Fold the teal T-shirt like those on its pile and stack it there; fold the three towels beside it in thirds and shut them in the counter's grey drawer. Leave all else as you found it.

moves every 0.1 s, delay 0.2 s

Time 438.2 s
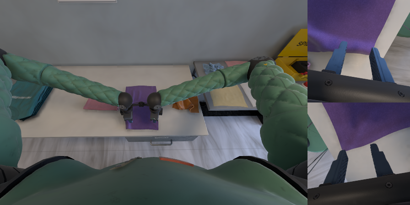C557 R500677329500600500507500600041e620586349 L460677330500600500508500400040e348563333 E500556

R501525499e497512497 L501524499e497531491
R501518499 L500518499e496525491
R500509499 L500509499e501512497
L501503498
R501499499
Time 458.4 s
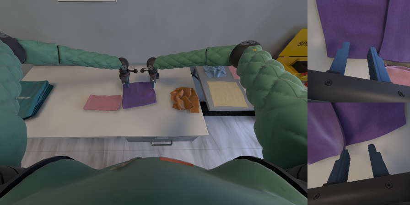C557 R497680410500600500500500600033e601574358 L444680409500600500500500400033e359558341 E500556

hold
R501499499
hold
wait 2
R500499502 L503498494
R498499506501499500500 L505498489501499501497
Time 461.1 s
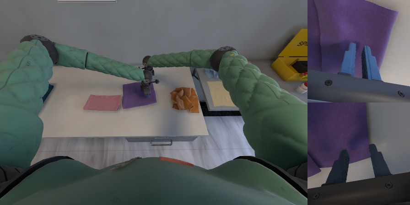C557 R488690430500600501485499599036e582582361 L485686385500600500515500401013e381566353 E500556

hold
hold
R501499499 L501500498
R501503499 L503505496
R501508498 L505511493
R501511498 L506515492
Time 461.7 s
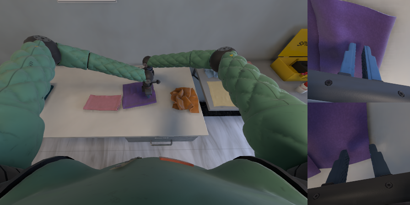C557 R488691430500600500485500599036e582583361 L487687385500600500515500401013e383567354 E500556

R501511498 L506514492
R501507498 L504509495
R501504498500500501494 L502504497
R501503497 L501502499500500500497
R501502496500500500495 L501502499
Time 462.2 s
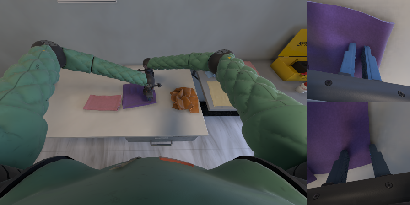C557 R487695430500600500485500599036e581586361 L489694383500600500515500401013e385572355 E500556

R501502496 L501501498
R501502496500500500496 L500501496
R502502495 L501501495
R502501494500500500495 L501501494500500500503
R502501494 L501501494
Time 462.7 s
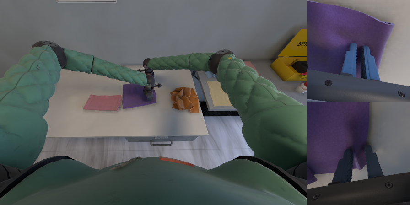C557 R488695429500600500485500599022e581586361 L489694383500600500515500401009e385573355 E500556

R502501495500500500496 L500501494
R501501495 L501501494
R501502495500500500496 L501501494
R501501495 L501501494
R502501495500500500497 L500502494
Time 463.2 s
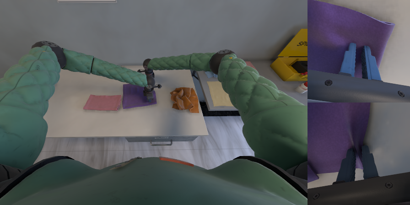C557 R488695427499600500485500599009e583586361 L490694381500600501515501401012e385573355 E500556

L500501494
R501501496 L501501494
L501502494
R501502497 L501502494
R501502498500500500490 L500501495
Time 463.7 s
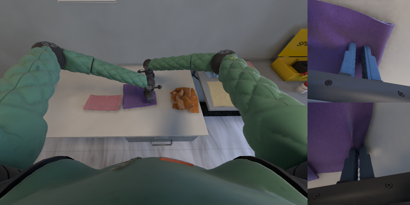C557 R488695426499600500485500599005e584586360 L490694379500600501515501401012e385573354 E500556

R501501498
hold
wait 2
L500495498
L499488498499500500506
L494481499
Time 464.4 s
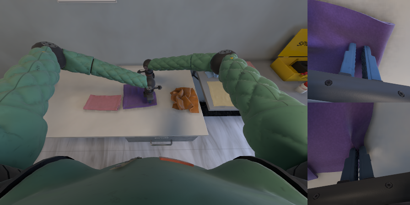C557 R488695426499600500485500599004e584586360 L490694378500600501515501401012e384573354 E500556

L488477502500500500506
L478477506
L470483510e478488491
L466488512e478490490
L466490514499500501505e480493490
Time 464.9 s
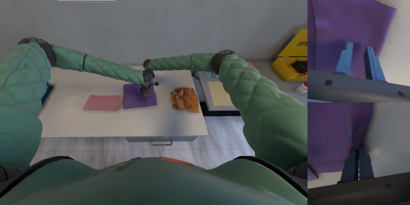C557 R488695426499600500485500599004e584586360 L483685380500600500515500401022e378568352 E500556

L465491515e480495489
L465493516500500500503e481495489
L466494517e484497490
L466495519e486498491
L470497521
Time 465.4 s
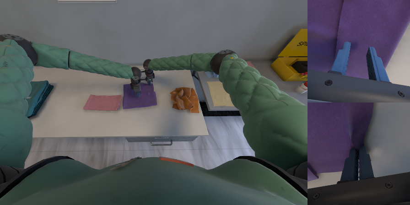C557 R488695426499600500485500599004e584586360 L465681388500600500515500401030e366562346 E500556

L472500524500499501503
L474501528
L476502530500499500500
L478503531500499500500e505505503
L479504531
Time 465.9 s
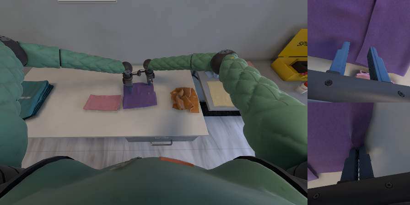C557 R489694426499600500485500599004e585586360 L450681400500600499516499401033e359561341 E500556

L480505532501499500500
L481507530501498500503
L482511526
L485515519
L490517511e513515507
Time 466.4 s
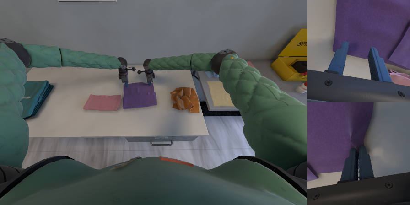C557 R489694426499600500485500599004e585586360 L439684417500600499518499402036e359563341 E500556

L495513505
L499507501
hold
hold
hold
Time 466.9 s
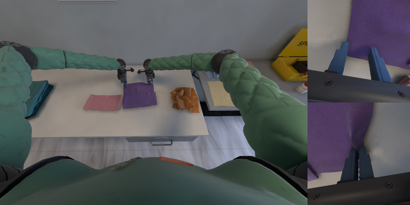C557 R489694426499600500485500599004e585585360 L435691421500600500519500402036e362567342 E500556

L501500499
L501504499
L501508498
L501510498
L501507499
L501504499
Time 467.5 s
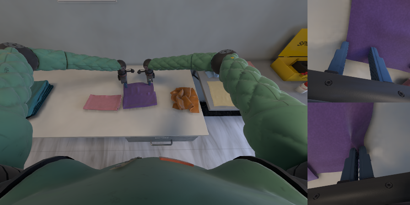C557 R489694426499600500485500599004e585585360 L435694421500600500518500402036e362568342 E500556

L500503498500500500495
L501502497
L501501497500500500490
L501501496
L500501496500500501496
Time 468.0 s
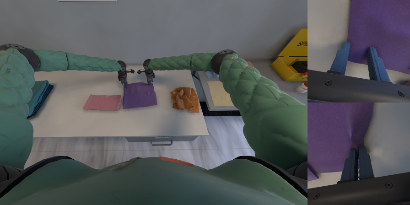C557 R488694426499600500485500599004e585586361 L435694421500600500518500402026e362570343 E500556

L500501495
L501501495500500500495
L501501495
L501501495500500500496
L501501495
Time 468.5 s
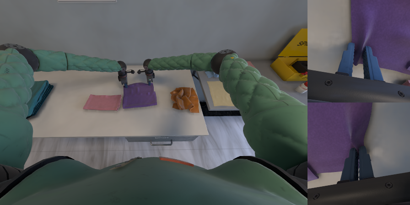C557 R488694426499600500485500599004e585585360 L435694420500600500518500402017e362569342 E500556

L501501495500500501496
L501501495
L501501495500500500497
L501501495
hold
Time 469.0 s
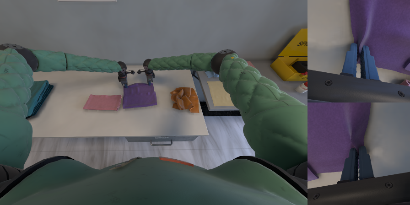C557 R488694426499600500485500599004e585585360 L436694418500600500518500402005e361569342 E500556

hold
hold
L500501498499500500490
hold
hold
hold
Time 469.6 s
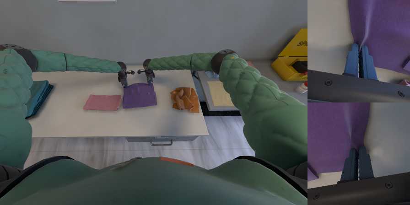C557 R488694426499600500485500599004e585585360 L436694418500600500518500402004e361569342 E500556

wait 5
R501496497501499500500 L501496496502500501500
R501490495503499500500 L501490495504500501500
R502483491506500501500 L502483492506500501500
R503477487508500502500 L502478488507500501500
R504476484510500502500e515486499 L503477484510500502500e491488496
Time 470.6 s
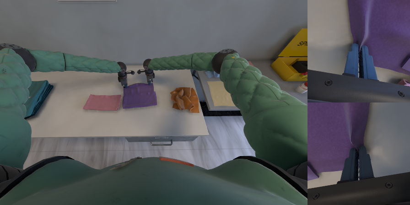C557 R489693425499600502485498599004e586584360 L436693416500600502518502402004e360568341 E500556

R504477481512500502500 L503477482513500503500
R503480479515500502500 L503480480515500503500
R504482477517500503500 L504484478517500503500
R504485476518500503500 L504486478518500503500
R505487475518500503500 L505488476518500503500
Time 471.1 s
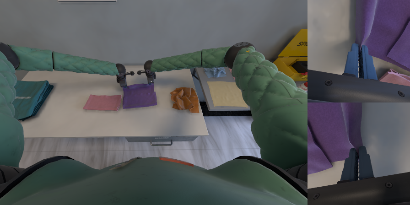C557 R490683418496598521485478596004e598576359 L437683409496598521518522404004e351561336 E500556

R505492475518500503500 L504492476518500503500e493511492
R504496475518500503500 L505496476518500503500
R505501475519500503500 L504501477519500503500
R504504476518500502500e508524491 L505503478518500503500
R505506476518500502500e505525491 L504505478518501503500
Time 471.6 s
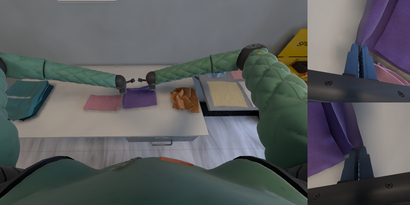C557 R492677406491586551487449585004e609577355 L439678398491586550516551415004e344564329 E500556

R504507476518500503500e504527490 L504506478519501503500
R504510475517500503500e503530489 L504509477518500502500
R504511475515500503500e502530489 L505510476515500502500
R504513478512500502500e500526491 L504511479512500502500
R504514479510500501500 L503513481509500502500
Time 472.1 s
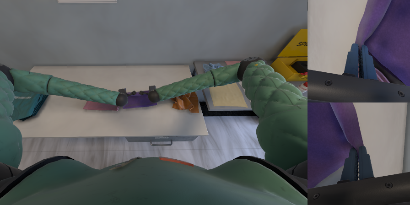C557 R493681394488566574490425565004e614590350 L441682387489566574513575435004e343577325 E500556

R503512485507500501500 L503511485507500501500
R503510489505500501500 L502508489505500501500
R502505494 L502504494
hold
hold
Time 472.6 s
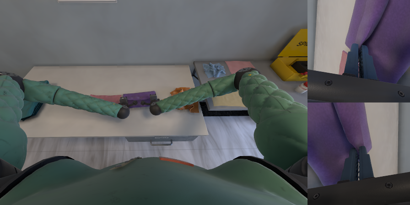C557 R495687385486554583492416553004e614600346 L442687379487554583511584447004e345587324 E500556

hold
hold
hold
R501499500
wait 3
R501496496501500500524 L501496494501500500525
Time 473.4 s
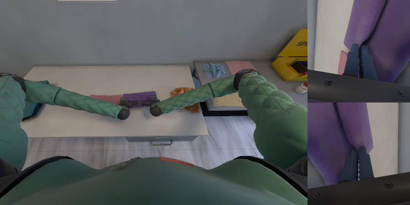C557 R495688385486553584492415553004e614601346 L442688379487554583511584447004e345588324 E500556

R502494492500500500528 L502494488500500500527e501499501
R502494487497500499500 L503494483497500500500e500497501
R503495483494500499505 L504495481494500499500e498495500
R504496475492500499500e503495501 L504497474492500499500e496496498
R505497469490500499500e505495500 L505497469490500499500e496496497
R506495468488501499500e507495499 L506496470488500498500e497494498
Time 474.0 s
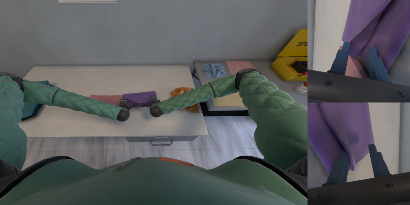C557 R495687380487557581491417556034e615600346 L443687373487557581512582444031e344587323 E500556

R509492472486503500503e510492498 L507493477487500498500
R511488479485505501500e513489498 L508491484486499498500
R514484483485506502500e515486497 L509489489485499497500
R516479486484507502500e518482497 L510488491485499497500
R518476487484507502500e520479496 L510486493485500497500
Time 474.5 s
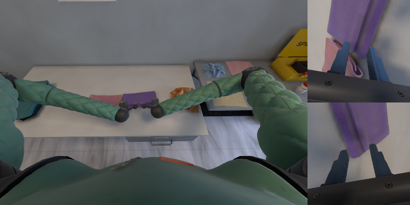C557 R499684367490573568493431573037e620596345 L445684361489573568514569429031e342583323 E500556

R520474490484507502500 L511485493485500497500
R522473492484507502500 L510484495485499497500
R523475494484508502500 L511485497486499498500
R525477497485509502500 L512486498486499498500
R528480499487511502500 L513487499487499498500
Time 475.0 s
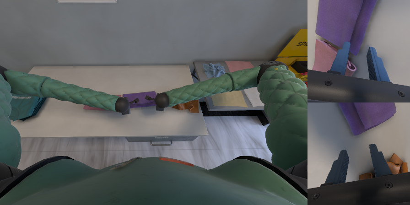C557 R508672361494588546505454589037e631586342 L450678357493588546518547414031e341575325 E500556

R530482500488512501500e523482488 L512488500488499498500
R533483501488513501500e523482486 L512488501488499498500
R536483502488513501500 L513488502489498498500
R538484503489513501500 L513489502489498498500
R538485504490512500500 L513490502490499498500e511492512
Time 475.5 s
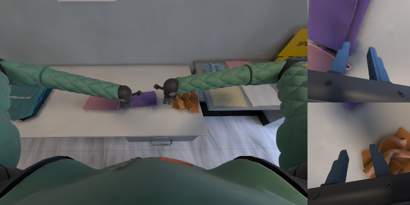C557 R522663361498597525524476594037e644577335 L455672357496597525521526406031e344568329 E500556

R537487504490510500500 L511490504491499498500
R534488505491509500500 L510491503492499498500
R528490505493508500500e516490486 L509492502493499499500
R524491504495507500497e511492489 L508493502494499499500
R519493503496505500497e508494492 L506495502495499499500
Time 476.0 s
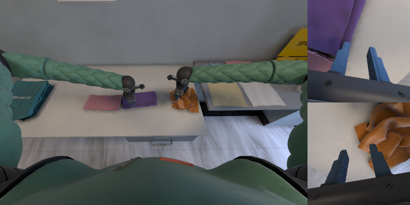C557 R540656363500600508543493590037e657570324 L461667359499600508524508403031e347564333 E500556

R514495502496503500497 L503496502
R508496501498502500500 L501498500498500500500
hold
hold
hold
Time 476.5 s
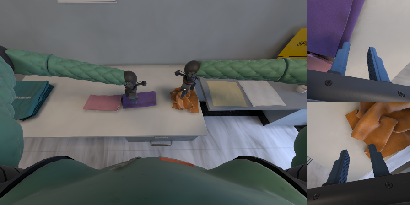C557 R549653365500600500550500586034e662567318 L464665361500600501525501403031e350563335 E500556

hold
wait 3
R498499499 L498499499
hold
hold
hold
